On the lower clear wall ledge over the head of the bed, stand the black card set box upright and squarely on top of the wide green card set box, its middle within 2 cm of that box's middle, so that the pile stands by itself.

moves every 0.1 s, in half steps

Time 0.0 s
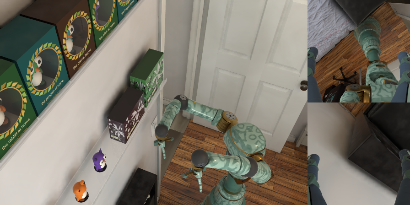C549 R509875497500600501537501407083t500451596i500549597e536841553 L543815420500600500463500593083t500550596i500451597e598803430

R504498500t500501500i500499500 L504500500t500499500i500501500
R504494498504498504500t500505500i500495500 L500502502504498504500t500495500i500505500
R504488494507494511500 L492506503509494511500i500505500
R505480490513488517500t500504500i500496500 L482510503515490517500t500495500i500505500e496514476
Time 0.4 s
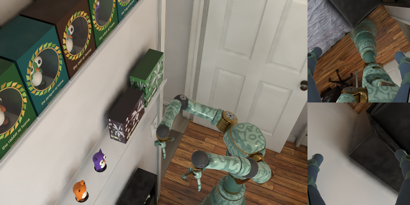C549 R509874497497600503539504408079t500455597i500545597e536840552 L542815421497600503461496592080t500545597i500455597e598803429

R507476488518484523500t500504500i500496500 L474514504520488522500t500496500i500504500e494520466
R507474488522484528500i500499500 L470516504522486524500t500498500i500502500e499520464
R507472488520484528500t500500501i500499500 L469516506522486524500i500502500e503518464
R509470489520484526500t500501500i500499500 L469516508522486524500t500499500e504518466
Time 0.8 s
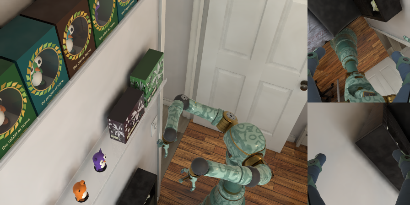C549 R509868494475595517547527416074t500458597i500542597e537835548 L534819422477596519455473585072t500542597i500459597e599807421

R509472489520482526500t500499500i500498500 L469516508524486526500t500500501i500502500e506520466
R507474488522482528500t500500499e512462475 L469518508524486526500t500499500i500500499e506524466
R507474488522484528500t500501500e514460475 L469516508522486524500i500502500e504524466
R507472488520484526500i500499500e516460477 L469516508522486524500i500501500e504522470
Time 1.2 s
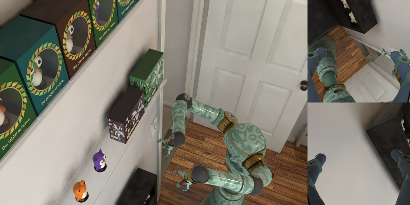C549 R510862492454585527550550429071t500458597i500540597e539828543 L526823424458585531453451573070t500541597i500461597e602811414

R507472490520482526500i500499500e518462477 L467516508522486526500i500499500
R507474492520482528500t500501500i500498500e518466479 L467518508522486526500
R507474490520484528500i500501500e520464477 L467516508522484524500
R505474490520484526500e522464476 L467516510524484524500
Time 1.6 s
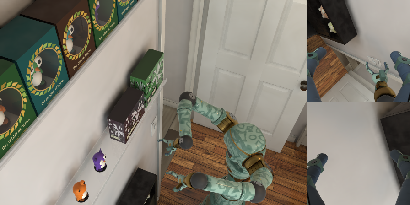C549 R510857490437571531547566442069t500460597i500539597e543820539 L519826425442572538456434561070t500541597i500460597e604815408

R505472490520482526500 L467518510524486526500
R507474490520482528500 L467516510522486526500
R507474492520484528500 L467516510522486524500
R505474492520484526500 L467516510522486524500
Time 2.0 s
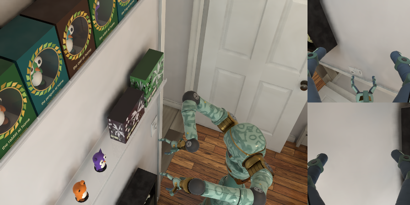C549 R511851487419550531537584461070t500460597i500540597e547815536 L510830427425551542465416541071t500541597i500460597e605820404

R505474492520484526500 L467518510522486526500
R507474492522482528500 L467518512522486526500
R507474492522482528500 L467516512522486524500
R505474492520484526500 L467516512522486524500
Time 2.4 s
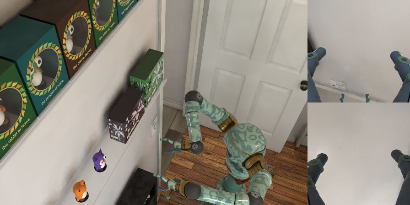C549 R511845485408528526523595479070t500460597i500540597e549811533 L502833428413530540478405523071t500541597i500460597e603825402

R504474494520484526500 L465516512522486526500
R504474494520482526500 L465516512522486526500
R505474492520484526500 L467516512522486524500
R504478494516486523500 L473512510519488519500
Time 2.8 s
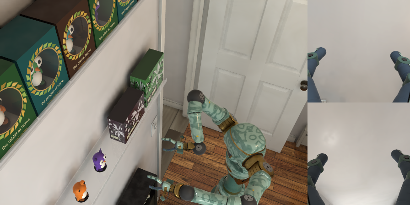C549 R512840482402507518506600495070t500460597i500540597e552809532 L494837430406508534494400506071t500541597i500460597e597831401

R504484496513488517500 L479508509515490515500
R502490498507494511500 L490506505509494511500
R502494500
L502498502
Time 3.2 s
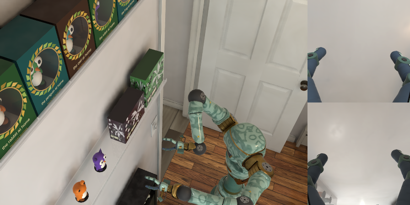C549 R512838482401500514500600500070t500460597i500540597e553807531 L492838430405500531500400500071t500541597i500460597e595835401

hold
R502500504500498500500
hold
L504498504
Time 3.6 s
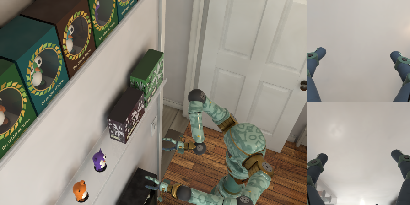C549 R511838482401500513500600500070t500460597i500540597e553808532 L492838430405500531500400500071t500541597i500460597e594835401

L506498506
R504498502
L504496504
hold
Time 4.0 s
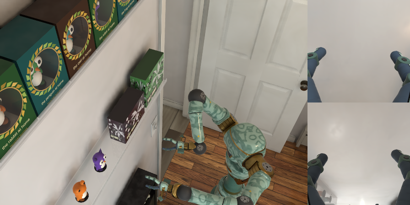C549 R512838482401500513500600500070t500460597i500540597e553807532 L492838431405500531500400500071t500541597i500460597e595834401

R502498502
hold
R502494502 L504494502
R502488502e496492498 L504488504e496494502
R502480502e492488499 L504480504e496484502
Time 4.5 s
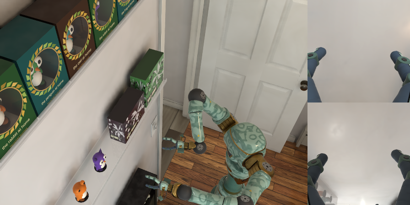C549 R512837482401500513500600500070t500460597i500540597e553807532 L492837430405500531500400500071t500541597i500460597e595833401

R502472504e488482501 L504472504e496478502
R502466504e488478501 L504464502e496474502
R504458502e490470501 L504456502e496466502
R504452502e492466501 L504452502e496460504
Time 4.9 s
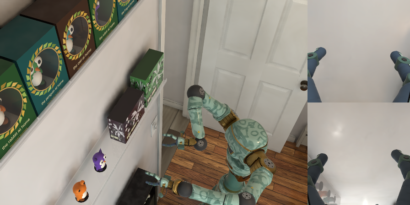C549 R512828482401500513500600500070t500460597i500540597e552801533 L492828431405500531500400500071t500541597i500460597e595826401

R502446502e494464504 L504446504e496456504
R502446502e494464504 L502446504e496456504
R502450502e494464502 L502448504e496458504
R502454502e494464500 L504454502e496462502
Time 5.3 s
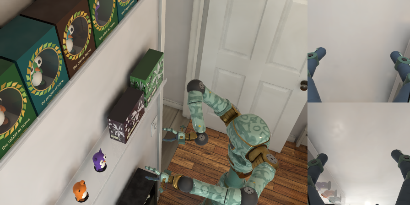C549 R512818482401500513500600500070t500460597i500540597e551793534 L492818431405500531500400500071t500541597i500460597e595816402

R502456502e494464500 L504456502e496464502
R504456502e494464500 L504456502e496464502
R504454502e494464500 L502454502e496462502
R502454502e494464500 L502452502e496460502
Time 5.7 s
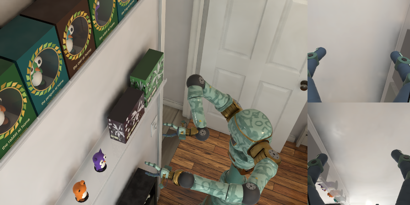C549 R512809482401500513500600500070t500460597i500540597e550785535 L492809431405500531500400500071t500541597i500460597e595807402

R502458502e494464498 L504456502e496462502
R502456504e494464500 L504456504e496462502
R504456504e494464500 L504456502e496464502
R504454502e494464500 L504454502e496462502
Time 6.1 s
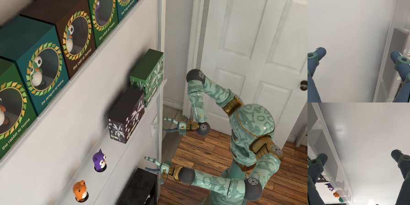C549 R512799482401500513500600500070t500460597i500540597e549776535 L492799431405500531500400500071t500541597i500460597e595798402

R502456502e494464498 L504456502e496462502
R502456502e494464498 L504454504e494462502
R502454502e494464498 L502452504e494462502
R504456502e494464498 L502454504e494462502
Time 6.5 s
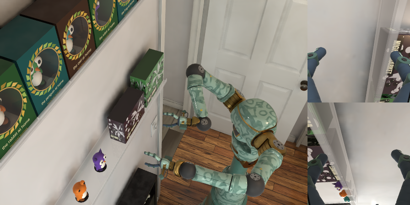C549 R511789482401500513500600500070t500460597i500540597e548768535 L492789431405500531500400500071t500541597i500460597e595789402

R504456502e494464498 L504456504e496460502
R502456502e494464500 L504456502e496460502
R502454502e494464500 L504454502e496462502
R504456502e494464500 L504456504e496462502
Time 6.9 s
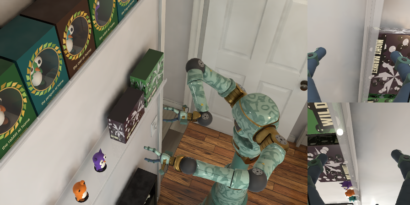C549 R511781482401500513500600500070t500460597i500540597e547760536 L492781430405500531500400500071t500541597i500460597e595779402

R504454504e494464500 L504454504e496462502
R502454504e494464500 L504452502e496460502
R502456502e494464498 L504454502e496462502
R504458502e494466498 L504458502e496464502
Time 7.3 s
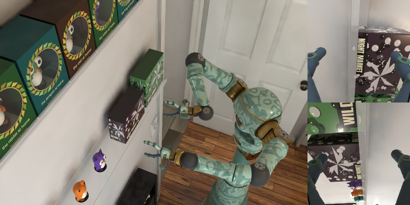C549 R511771482401500513500600500070t500460597i500540597e547752536 L492770431405500531500400500071t500541597i500460597e595770402

R504456502e494468500 L504458504e494464502
R502456502e492468499 L504456504e494464502
R502458502e492468497 L504456504e494464502
R504462504e490470497 L504462502e494466500
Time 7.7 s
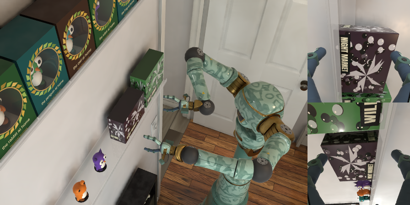C549 R511762482401500513500600500070t500460597i500540597e545744536 L492762431405500531500400500071t500541597i500460597e595761402

R504468504e490474497 L504470502e494472500
R502478502e490484497 L504476502e494480500
R502486502e492496497 L504484502e494490502
R504492502e494504500 Le494500502
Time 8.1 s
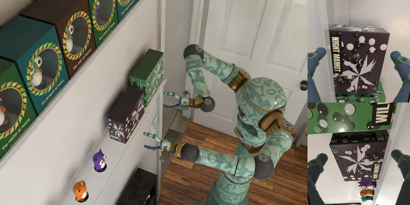C549 R511758482401500513500600500070t500460597i500540597e544740536 L492758430405500531500400500071t500541597i500460597e595756402

Re496506498
L504496504
hold
hold
R492496501 L492494505500498500500
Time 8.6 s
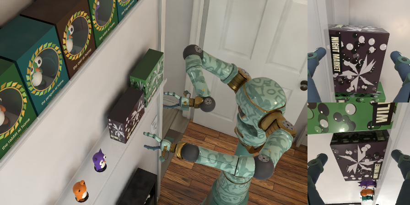C549 R511758482401500513500600500070t500460597i500540597e543741536 L492758431405500531500400500071t500541597i500460597e595756402

R478494498500502500500e504494496 L479492507500496500500
R460492497e507490492 L461492509500496500500
R448492496e502496494 L449492510500494500500
R436492499500502502500 L437492515500492500500
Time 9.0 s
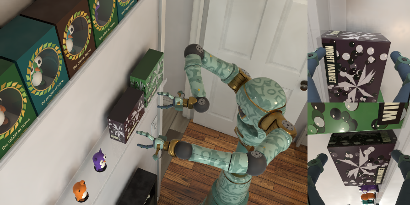C549 R505757481401500514500600500070t500460597i500540597e544740536 L486757431404500528500400500071t500541597i500460597e588756407

R429492505 L430492521500492500500
R437494511 L440494524500494500500
R453496515 L456496523
R471496514e490518505 L475496518500498502500
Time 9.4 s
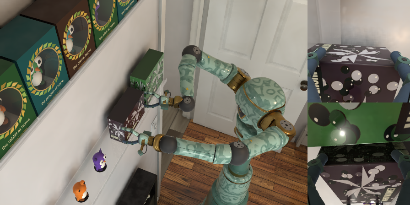C549 R491756481401500515500600500070t500460597i500540597e542742537 L471756435403500524500400500071t500541597i500460597e576760420

R485496509 L489498511
R496498502 L500496504
hold
R504498498 L508498501
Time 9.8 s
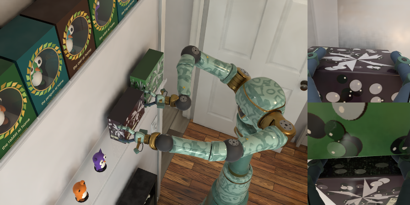C549 R487756483401499515500600500070t500460597i500540597e542744538 L467756436403500523500400500071t500541597i500460597e573762423

hold
hold
hold
R506498502 L510496503
R508496503 L512496503
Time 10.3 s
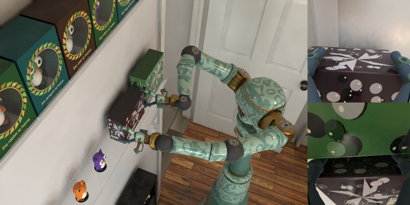C549 R487756483401500515500600500070t500460597i500540597e542744538 L468756436403500523500400500071t500541597i500460597e573762423

hold
hold
L508498501
hold
R504498498 L508498503
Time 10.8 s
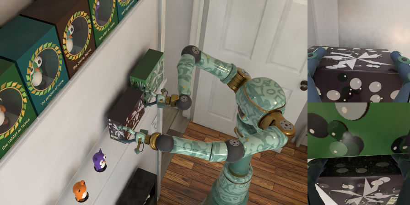C549 R487756483401499515500600500070t500460597i500540597e542744538 L468756436403500523500400500071t500541597i500460597e574762423

R502498494 L509498509
R501498492 L511498511
R501498490 L513496511
R501498490 L513496513
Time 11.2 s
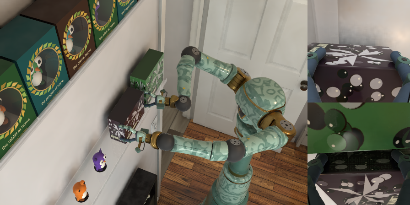C549 R487755482401500515500600500070t500460597i500541597e542744537 L469756437403499523501400500071t500541597i500459597e575760422

R501498492t500499499 L511498515
R503500492
Ri500500499
hold
Li500501500
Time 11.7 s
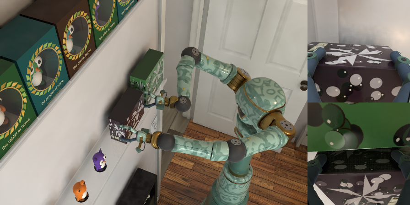C549 R486756481401500516500600500071t500459596i500540596e541744536 L469756437403499523501400500070t500540597i500459597e575760422

Lt500501499
R502498494 L507498515
R502498494
Rt500500501i500500501
hold
R504496494 L507496515t500502500
R505488492t500499500 L509488515i500500501
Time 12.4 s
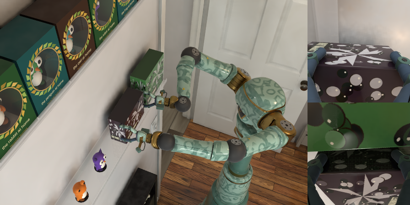C549 R486755481401499516499600500070t500460597i500541597e541744536 L469756437403499523500400500070t500540596i500459596e575759422

R509476493 L511474513
R517460487 L517460509i500501501
R527446482i500499500 L530446504
R540434475500498500500 L544434495i500502500
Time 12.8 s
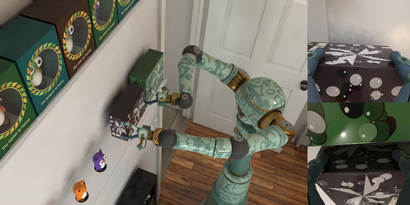C549 R488748480401500516500600500070t500460597i500541597e543741535 L471748437403500523500400500071t500540597i500458597e578754421

R554426472t500498499 L557426492i500503500
R564422471500498500500 L567422491500502500500
R570420477t500497499 L570420499t500502499
R569418493 L569418515
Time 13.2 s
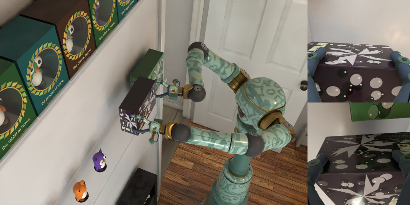C549 R500733476401500516500600500070t500460596i500541597e549733533 L483733432403500523500400500070t500541596i500460597e589741417

R563418515500500500500i500498500 L564416535
R551422540e534468527 L554420560500502500500t500502500
R540428559 L542426579
R527436574 L529434594
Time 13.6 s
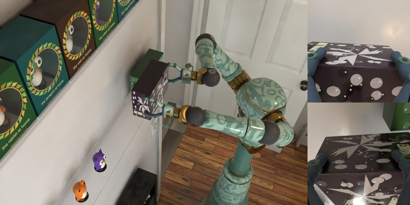C549 R511718482402500518500600500071t500459596i500541597e556726539 L493719438403500524500400499070t500541596i500460597e598728423

R514446583t500497500 L517444603
R501458590 L504458611500502500500
R493472594 L496472614
R485486595 L488486615i500501501
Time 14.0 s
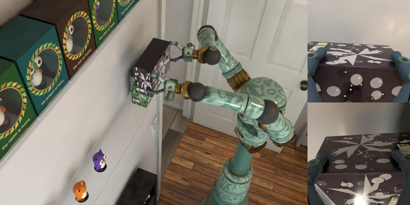C549 R512708503402500517500600500071t500459597i500541596e559728555 L494708460403500525500400499071t500542596i500460597e598721438

R481498591500500502500e509536573 L486496611
R482506583 L486504603
R485512567i500498501 L490510587i500501500
R488514549 L493514570
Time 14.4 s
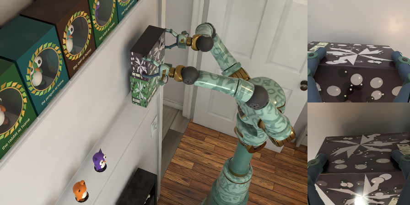C549 R507709523402500518500600500071t500459597i500541597e561737570 L490709480403500525500400500071t500542596i500460597e593722455

R494512532 L496512552t500500499
R497508514 L500508534
R500504502t500497499 L504504522
Lt500501500
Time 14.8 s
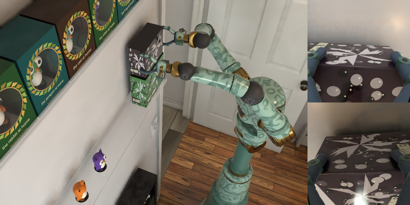C549 R506711530402500518500600500071t500459597i500540597e562741575 L488711486403500525500400500070t500540596i500460597e591724460

hold
hold
R503506490 L507506511i500501500
R503512490 L507512509i500500499
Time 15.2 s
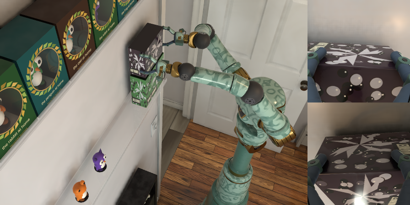C549 R506712530402500518500600500071t500459596i500540597e562742575 L488712486403500525500400500070t500541596i500460597e591724461

R503512490 L507512509t500501500i500500499
R503508490 L509508509i500499500
L509504509i500500501
hold
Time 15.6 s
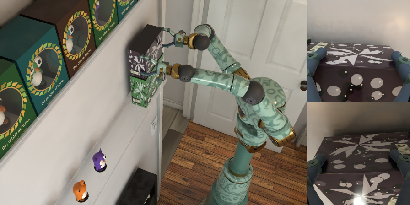C549 R505714530402500518500600500071t500458596i500539597e561743576 L488714486403500525500400499071t500541596i500460597e591723461

Rt500499500 Li500499500
hold
Rt500500499i500501500
Rt500500499
R507498492t500501500i500501499 L506500504
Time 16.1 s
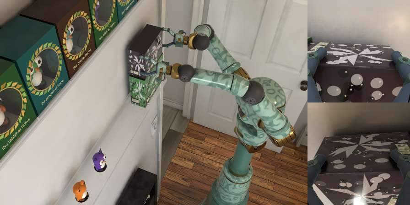C549 R505714530402500518500600500071t500458595i500539597e561743576 L488714487403500525500400499071t500542596i500460597e591723461

R510500499t500497500i500506499 L504500498t500504500i500494499
R514500505t500495501i500507499 L503500490t500505500i500493499
R520498507i500507499 L505500482t500505500i500492499
R530498504t500494500i500507499 L518498475t500506500i500493500
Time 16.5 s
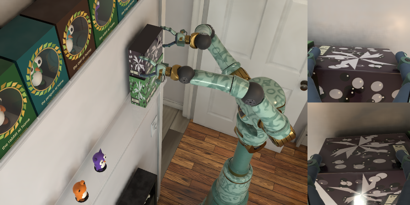C549 R507714531402500517500600500081t500453596i500545596e562744578 L487714485403500525500400500082t500546596i500454596e591724459

R544498495t500497500i500504500 L534498470t500504500i500497500
R563498483 L557498464t500501500
R576498471i500500501 L573498459
R579498468 L577498461
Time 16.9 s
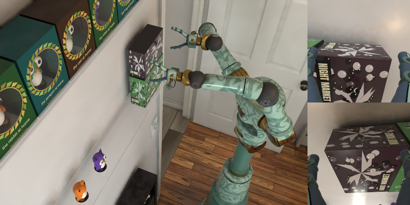C549 R519714529402500517500600500083t500450596i500550596e564741577 L497714478403500525500400499083t500549596i500451596e601717452

R572498471 L571498467
R554498480 L552500476
R535500487 L535500485
R517500491 L519500493
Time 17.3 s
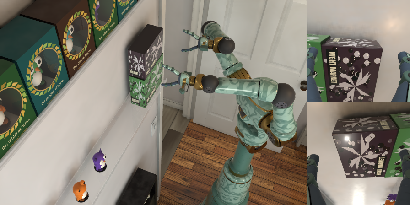C549 R530714524402500517500600500083t500450596i500549597e566737575 L509714473403500525500400499083t500549596i500451596e612713448

hold
R504498500
hold
hold
